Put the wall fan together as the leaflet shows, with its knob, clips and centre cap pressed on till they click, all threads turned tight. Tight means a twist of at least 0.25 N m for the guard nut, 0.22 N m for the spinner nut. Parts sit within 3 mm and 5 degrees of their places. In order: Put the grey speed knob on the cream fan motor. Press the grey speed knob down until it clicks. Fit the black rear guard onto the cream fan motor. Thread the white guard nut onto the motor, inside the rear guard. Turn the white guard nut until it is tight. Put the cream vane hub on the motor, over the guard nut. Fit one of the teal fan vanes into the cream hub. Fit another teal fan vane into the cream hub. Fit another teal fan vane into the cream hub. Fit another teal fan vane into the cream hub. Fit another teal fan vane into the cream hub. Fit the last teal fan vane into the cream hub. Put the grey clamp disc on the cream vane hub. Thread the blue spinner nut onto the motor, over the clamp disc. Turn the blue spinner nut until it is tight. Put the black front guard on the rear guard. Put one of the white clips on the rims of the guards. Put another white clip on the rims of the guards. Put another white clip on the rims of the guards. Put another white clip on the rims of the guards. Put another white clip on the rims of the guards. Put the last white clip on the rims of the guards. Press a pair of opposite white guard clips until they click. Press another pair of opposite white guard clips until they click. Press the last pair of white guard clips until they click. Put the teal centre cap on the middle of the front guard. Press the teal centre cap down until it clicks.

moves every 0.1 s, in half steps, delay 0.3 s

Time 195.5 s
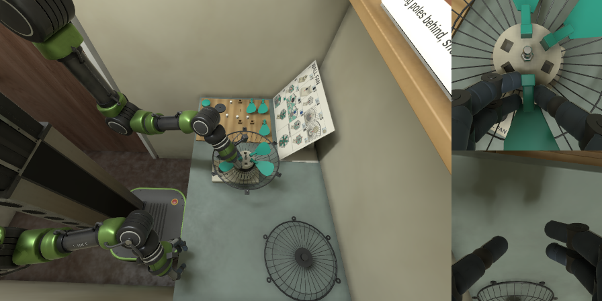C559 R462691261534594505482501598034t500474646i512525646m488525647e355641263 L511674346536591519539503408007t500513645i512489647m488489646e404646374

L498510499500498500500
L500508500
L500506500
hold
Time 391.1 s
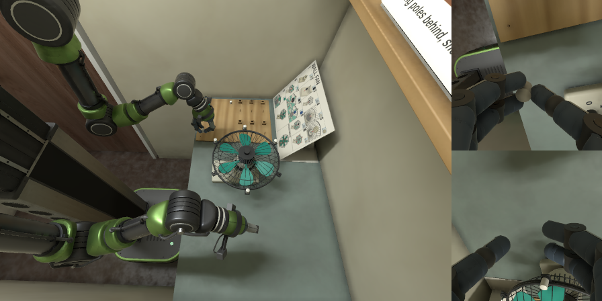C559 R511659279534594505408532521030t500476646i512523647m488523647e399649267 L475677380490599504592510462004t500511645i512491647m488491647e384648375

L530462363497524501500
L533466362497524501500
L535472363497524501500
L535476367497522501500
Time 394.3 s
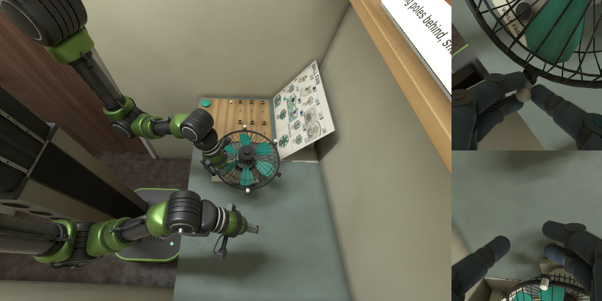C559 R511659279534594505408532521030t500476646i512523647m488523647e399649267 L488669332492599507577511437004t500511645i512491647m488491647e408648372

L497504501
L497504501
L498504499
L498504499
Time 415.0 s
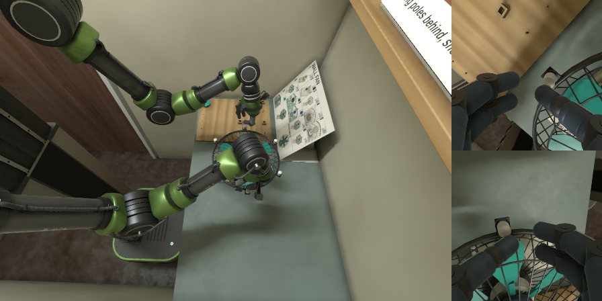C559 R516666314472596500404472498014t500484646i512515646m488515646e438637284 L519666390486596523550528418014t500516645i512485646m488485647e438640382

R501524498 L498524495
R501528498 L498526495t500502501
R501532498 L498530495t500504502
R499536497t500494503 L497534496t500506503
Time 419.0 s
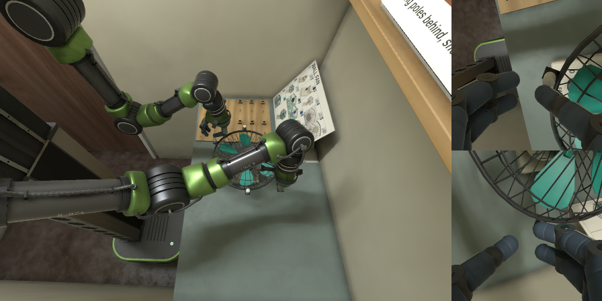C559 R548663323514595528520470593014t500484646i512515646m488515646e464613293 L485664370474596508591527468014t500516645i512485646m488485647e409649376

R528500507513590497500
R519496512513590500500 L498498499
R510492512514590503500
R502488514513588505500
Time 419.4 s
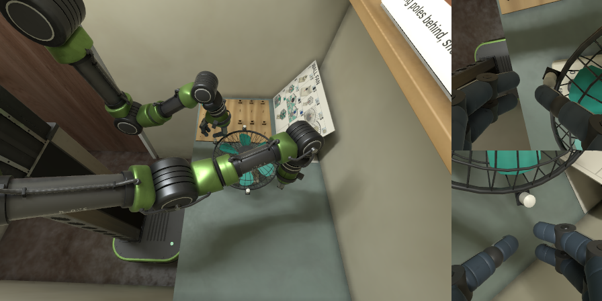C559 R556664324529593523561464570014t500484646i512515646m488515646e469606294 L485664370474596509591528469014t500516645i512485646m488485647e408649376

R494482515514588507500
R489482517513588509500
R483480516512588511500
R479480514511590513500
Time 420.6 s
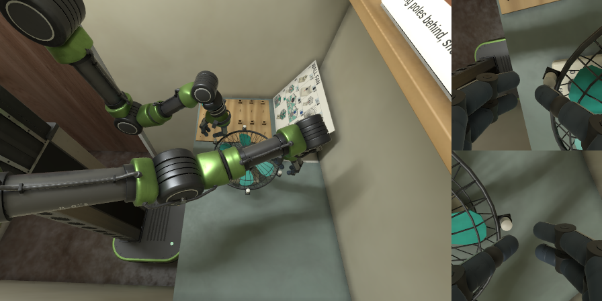C559 R552660330522597488575475439014t500484646i512515646m488515646e472601295 L485664370474596509591528469014t500516645i512485646m488485647e409649376

R496514495501592503500
R498514495502590501500
R498512495500582500500
R500510496500570500500
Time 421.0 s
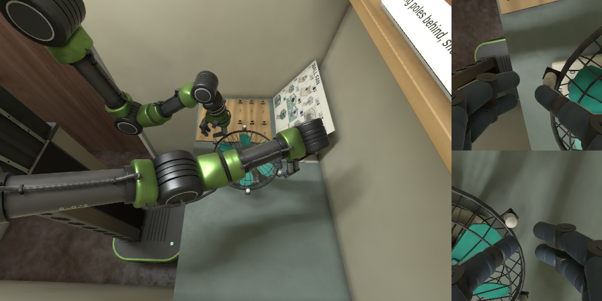C559 R551662329508598481536479409014t500484646i512515646m488515646e470603294 L485664370474596509591528469014t500516645i512485646m488485647e409649376

R499508497500550500500
hold
R496500498501512498500
hold
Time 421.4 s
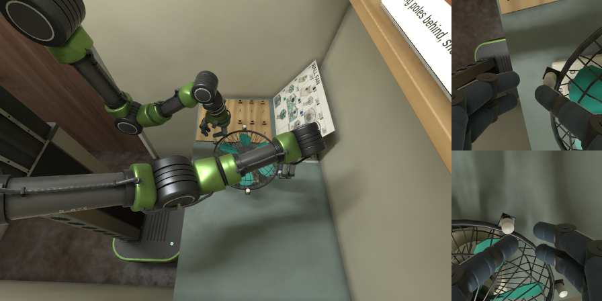C559 R551664328498598479494479402014t500484646i512515646m488515646e469607293 L485664370474596509591528469014t500516645i512485646m488485647e409649376

R496498498
hold
L498500499
R496506498 L498506499
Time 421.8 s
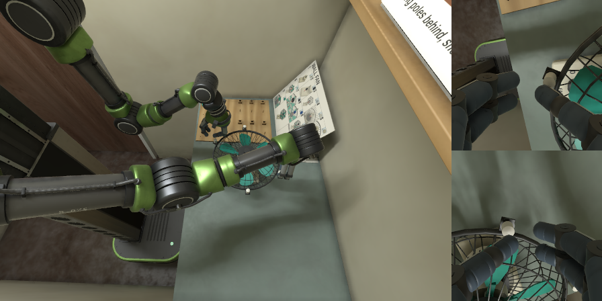C559 R551665328497598480485479403014t500484646i512515646m488515646e468608293 L485664370474596509591528469014t500516645i512485646m488485647e409649376

R497512496 L498514499
R497520496 L496520498
R497522496 L496524498
R496524498 L499524497
R496524500 L501524498
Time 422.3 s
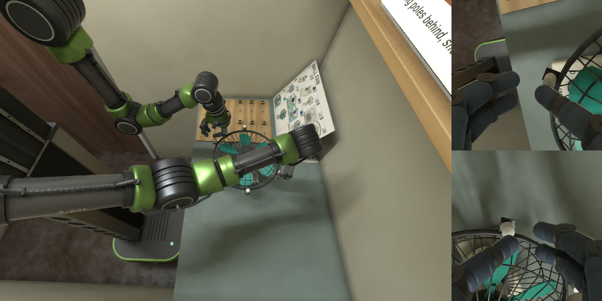C559 R551666328497598480485479403014t500484646i512515646m488515646e468608293 L485665370474596509591528469014t500516645i512485646m488485647e408649376

R495524502 L502522496
R495532502 L502526496t500502501
R493536501t500496502 L502528496
R493540501t500494503 L501532498t500506503
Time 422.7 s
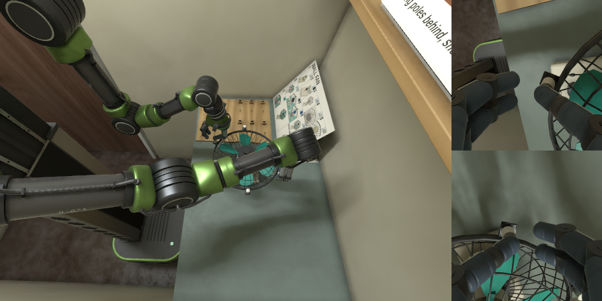C559 R551669329497598480485480403011t500486644i512515646m488515646e468607293 L485669370474596509591527469012t500514644i512485646m488485647e406649376

R492540498t500491504 L501530498t500510505
R491540495t500488505 L501526498t500514506
Rt500484507 Lt500517507
R491534491t500481508 Lt500521508
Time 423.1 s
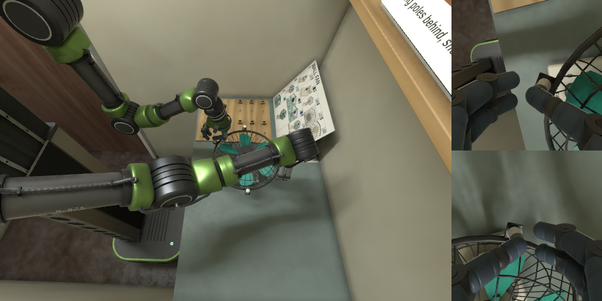C559 R551670330499598481485481403005t500493641i512515646m488515646e469606294 L486671370475596509591527469004t500506641i512485646m488485647e406649376

R493522487t500478509 L497510501t500524509
R494508486t500476510 L495498502t500527510
R495496484t500475510 L493488501t500529510
R496488487t500475508 L495480502t500530508
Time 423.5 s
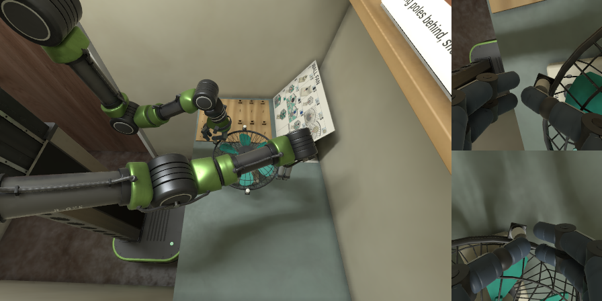C559 R551671330499598481485481403003t500494640i512515646m488515646e469606294 L486671369475596509591526469002t500504640i512485646m488485647e406649376

R497482492t500477506 L498474499t500529506
R497478496 L503470499t500526504
R498482499t500490501 L503478499
Rt500511497 Lt500498499
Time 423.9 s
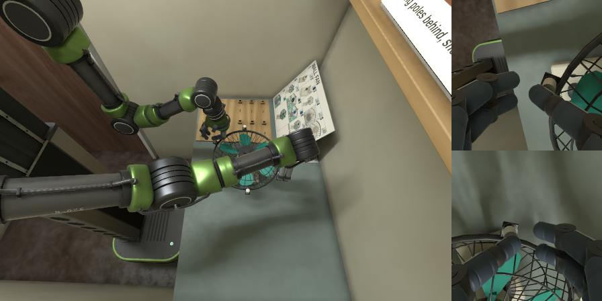C559 R551668328498598480485480403016t500482647i512515646m488515646e468607293 L484669370474596509591528469013t500515646i512485646m488485647e407649376

Rt500516496 L494490499t500483497
Rt500513496 Lt500482496
Rt500507498 Lt500488497
R498498499500502500500t500503499
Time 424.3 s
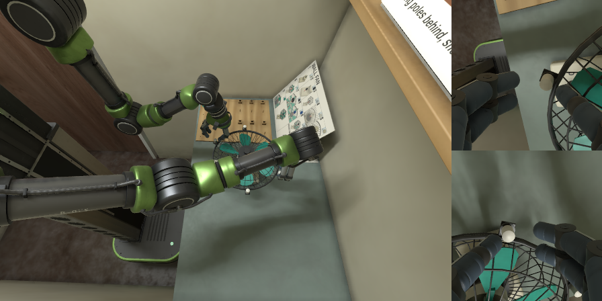C559 R551666328497598480486479403024t500474649i512515646m488515646e468608293 L486666370474596509591528469030t500532649i512485646m488485647e408649376

hold
Lt500499500
Lt500499500
R482494500500502500500 L501496498499510497500
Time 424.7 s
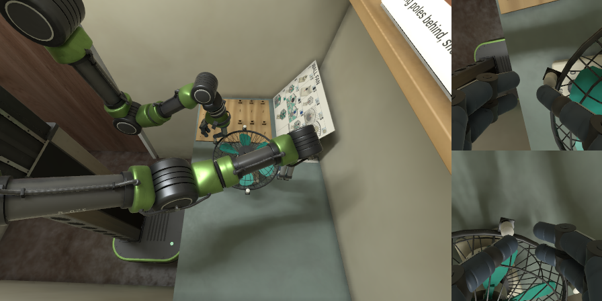C559 R551666328497598480485479403014t500483646i512515646m488515646e468608293 L485665370474596509591528469015t500517646i512485646m488485647e408649376

R456486502498506499500 L511490501499530493500
R427482503498510499500 L523484503501552489500
R399480500497514501500 L536478505504572484500
R381482495496518503500 L549474505506584480500
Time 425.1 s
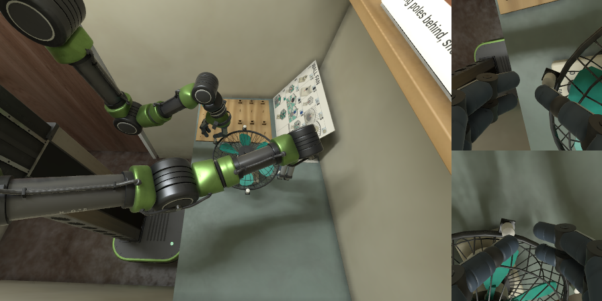C559 R550665328497598480484479403014t500484646i512515646m488515646e466610293 L485665370474596509590527467014t500516646i512485646m488485647e408649376

R370486494495520502500 L561470504507592477500
R365490496495522502500 L577470504511592474500
R364494497495522502500 L594470506513592471500
R364498497494522504500 L606476512517592471500
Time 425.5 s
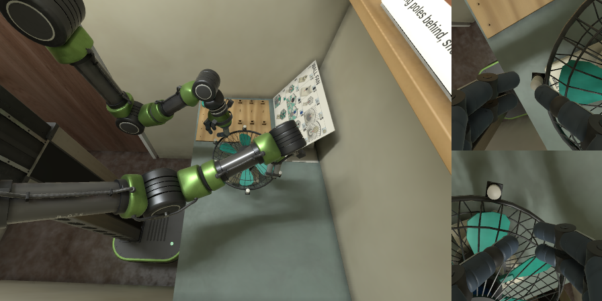C559 R535662329495598479477478405014t500484646i512515646m488515646e453625291 L492662371488598519573521435014t500516646i512485646m488485647e412648376

R364502497494522504500 L613484520522590471500
R365506500495522504500 L612494522524588474500
R368510504495522504500 L608502522527586478500
R381512504496518503500 L604510517529586483500
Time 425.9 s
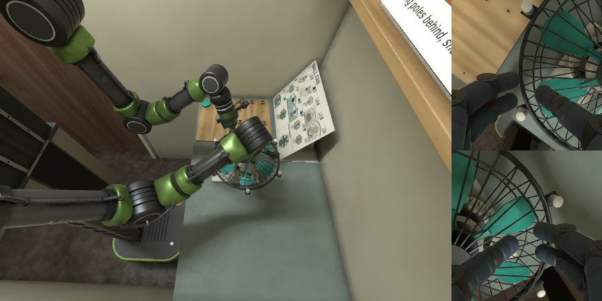C559 R513662328492597477466476409014t500484646i512515646m488515646e438636289 L508658373514596526535519408014t500516646i512485646m488485647e421646377

R401512505496514503500 L601516509531584487500
R430510505499510502500 L598520501531584491500
R461506502499506502500 L596522493532582494500
R482502500 L591522489531582496500
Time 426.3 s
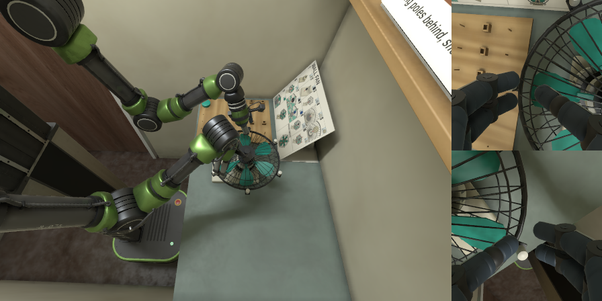C559 R493663329489596476456473414014t500484646i512515646m488515646e424642286 L526658377538589527492532406014t500516646i512485646m488485647e431643377

L588522487530582498500
L582522486530580498500
L575520485530580498500
L566518485531580500500
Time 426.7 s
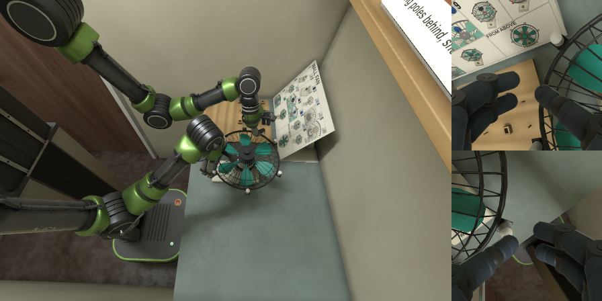C559 R487664329487596476453472416014t500484646i512515646m488515646e421644285 L542662376552583521454548425014t500516646i512485646m488485647e442638377

L559516485530580502500
L549514487530580507500
L542512488529580508500
L532508490529582513500
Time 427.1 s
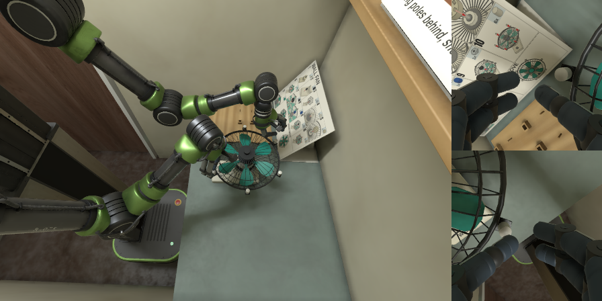C559 R486664329487596476454472416014t500484646i512515646m488515646e421644285 L555666374559580510428558461014t500516646i512485646m488485647e452632376

L523506494528582516500
L511502497526584520500
L499500497522584523500
L488498496521586524500
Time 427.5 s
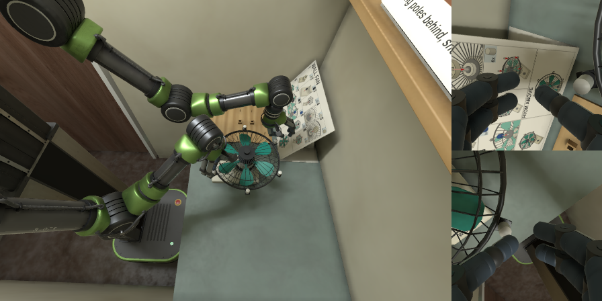C559 R486664329487596476454472416014t500484646i512515646m488515646e421644285 L562668372557582497418557506014t500516646i512485646m488485647e460626375

L479494496519588523500
L471490492517590524500
L463484485511590526500
L461480475510582525500
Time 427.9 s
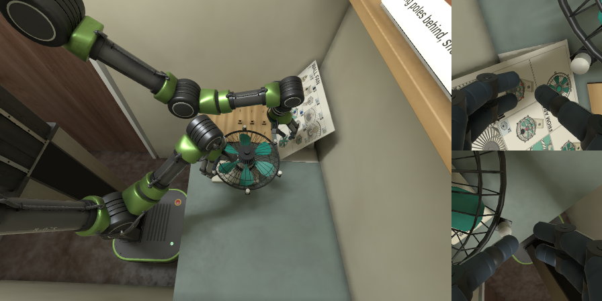C559 R486664329487596476454472416014t500484646i512515646m488515646e421644285 L562668371542590484425544550014t500516646i512485646m488485647e466620374

L462476465507568522500
L468480466503548515500
L479484476
L489492487
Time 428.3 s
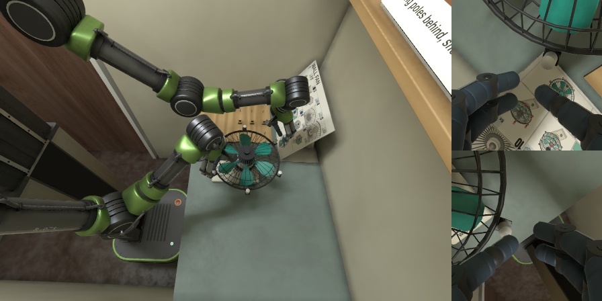C559 R486664329487596476454472416014t500484646i512515646m488515646e421644285 L556667369519595476453531583014t500516646i512485646m488485647e468618372

hold
hold
hold
R496506498 L498504499
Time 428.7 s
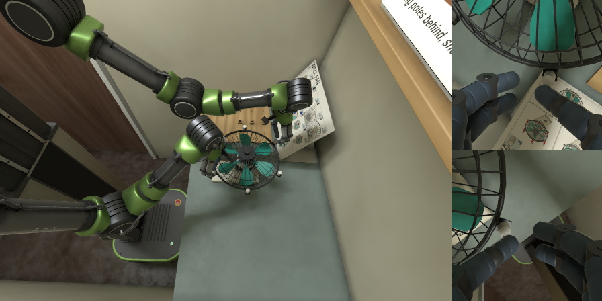C559 R486664329487596476454472416014t500484646i512515646m488515646e421644285 L553664365510596474465528589014t500516646i512485646m488485647e468618371

R496514498 L496512498
R496520498 L496518498500502500500
R498522499 L496522498
R498524499 L496524500
R499524502 L495524502
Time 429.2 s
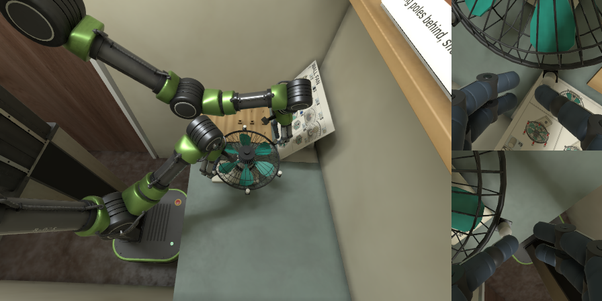C559 R486666329487596476454472416014t500484646i512515646m488515646e420644284 L553666365510596474465528590014t500516646i512485646m488485647e468618371

R499524502 L494524504
R499528502 L491530504
R499532502 L491534504t500504502
R498534499t500494503 L492538503t500507503
